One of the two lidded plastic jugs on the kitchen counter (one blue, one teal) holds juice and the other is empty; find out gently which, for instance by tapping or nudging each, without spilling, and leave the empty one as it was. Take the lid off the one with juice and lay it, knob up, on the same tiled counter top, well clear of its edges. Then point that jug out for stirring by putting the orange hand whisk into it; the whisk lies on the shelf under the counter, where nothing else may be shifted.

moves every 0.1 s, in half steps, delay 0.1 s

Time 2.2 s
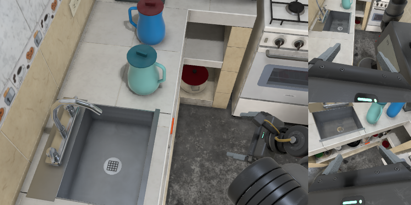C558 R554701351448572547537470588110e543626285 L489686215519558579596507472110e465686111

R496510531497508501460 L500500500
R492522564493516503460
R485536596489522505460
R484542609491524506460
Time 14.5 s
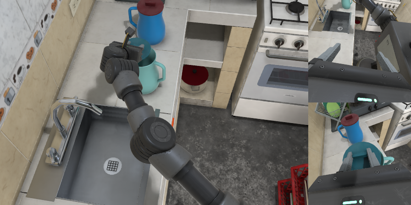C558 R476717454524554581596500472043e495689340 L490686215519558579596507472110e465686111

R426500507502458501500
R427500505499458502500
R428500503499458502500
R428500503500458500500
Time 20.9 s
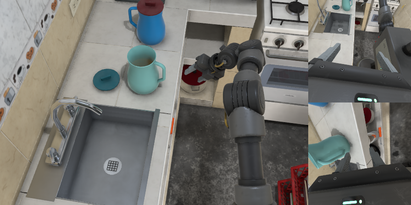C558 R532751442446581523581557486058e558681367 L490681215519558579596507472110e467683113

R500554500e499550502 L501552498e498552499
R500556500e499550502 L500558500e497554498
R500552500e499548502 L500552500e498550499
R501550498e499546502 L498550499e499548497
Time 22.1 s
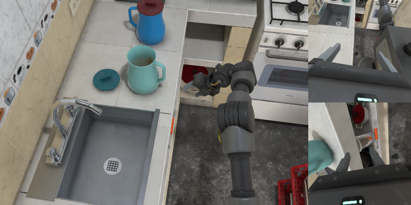C558 R532779442446581523581557486058e558707367 L490709215519558579596507472110e467711113

R500546500e500546500 L500546500e500546500
R500544500e500544500 L500542500e500544500
R501542498e500544500 L500544500e500544500
R501542498e500544500 L501544498e500544500
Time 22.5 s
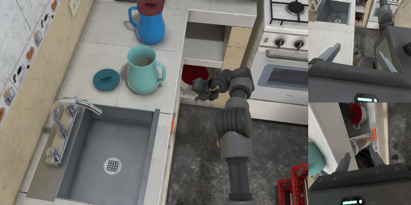C558 R532788442446581523581557486058e558716367 L490717215519558579596507472110e467720113

R500544500e500544500 L498544499e500544500
R500544500e500544500 L500542500e500544500
R500544500e500546500 L500544500e500544500
R500546500e500546500 L500546500e500546500
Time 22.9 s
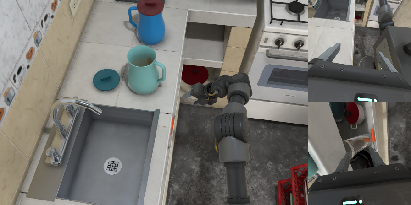C558 R532796442446581523581557486058e558725367 L489726215519558579596507472110e467728113

R500544500e500546500 L501546498e500546500
R500546500e500546500 L501548498e500548500
R500542500e500544500 L500544500e500544500
R500544500e500544500 L500544500e500544500
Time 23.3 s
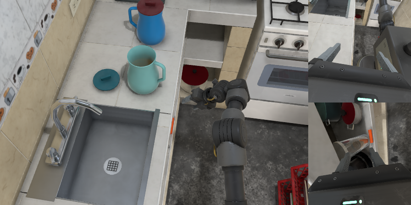C558 R532805442447581523581557486058e558733367 L490735215519558579596507472110e467737113

R501542498e500544500 L500542500e500542500
R501544498e500544500 L500542500e500544500
R500546500e500546500 L500546500e500546500
R500546500e500546500 L500546500e500546500
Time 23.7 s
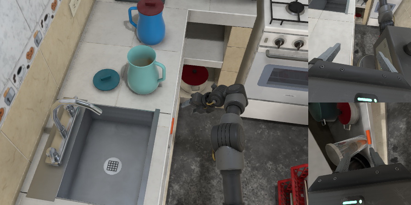C558 R532814442446581523581557486058e558742367 L490743215519558579596507472110e467745113

R500546500e500546500 L500546500e500546500
R500544500e500546500 L501546498e500546500
R500542500e500544500 L501544498e500544500
R500542500e500542500 L500542500e500542500
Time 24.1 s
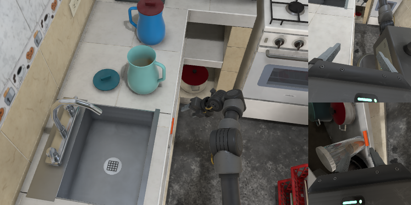C558 R532823442446581523581557486058e558751367 L490752215519558579596507472110e467754113

R501542498e500542500 L498540499e500542500
R500536500e501540498 L498536499e502538501
R500528500e502536497 L500528500e503534502
R500518500e502526497 L502520501e503522502
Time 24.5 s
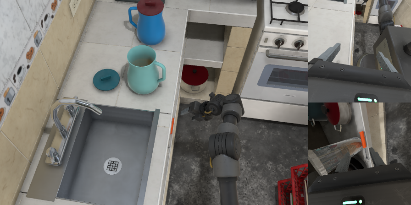C558 R532831442446581523581557486058e558759367 L489760215519558579596507472110e467762113

R500512500 L503512499e502514501
hold
hold
hold
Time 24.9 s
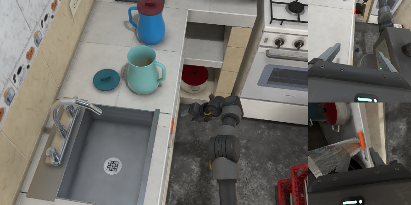C558 R532833442446581523581557486058e558763367 L490762215519558579596507472110e467765113

hold
R498526511
R495554523
R490584537
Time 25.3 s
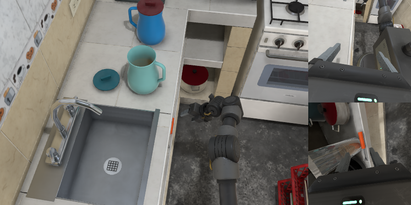C558 R532834442446581523581557486058e558764367 L490763215519558579596507472110e467765113

R485590541
R477588538
R472574532503500499500
R467556524 L498500499
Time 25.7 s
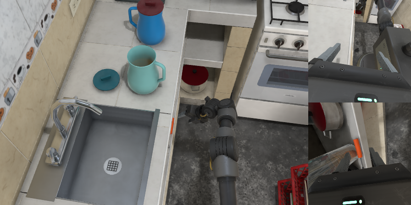C558 R529850449447582522581557486058e561779373 L490763215519558579596507472110e467766113

R468536515
R478516507
hold
hold
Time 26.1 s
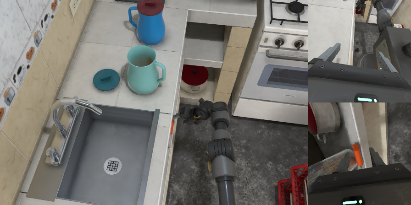C558 R524859453447582523581557487058e560787375 L489763215519558579596507472110e467765113

hold
R487512506500500500491
R476526511
R471536515
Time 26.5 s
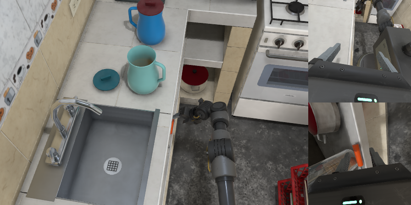C558 R523859453447581523581557487054e560788375 L490763215519558579596507472110e467766113

R475534512
R479526510
R486520507
R492512504
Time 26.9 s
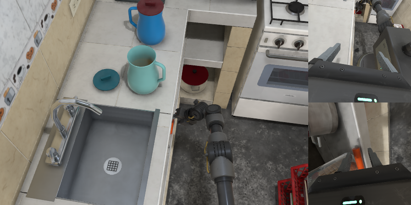C558 R518866455447582523581557487049e560795377 L489763215519558579596507472110e467766113

hold
hold
hold
R500498500500500500460
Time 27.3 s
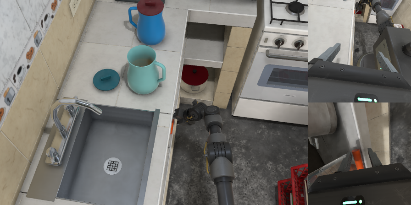C558 R517867456447582523581557487049e560797377 L489763215519558579596507472110e467766113

R500500500500500500460
R500500500500500500460
R500500500500500500468
hold
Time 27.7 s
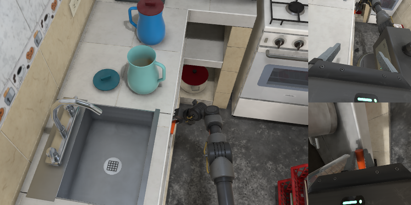C558 R517867456447582523581557487024e560797377 L489763215519558579596507472110e467766113

hold
R503490499
R513476499
R527462496
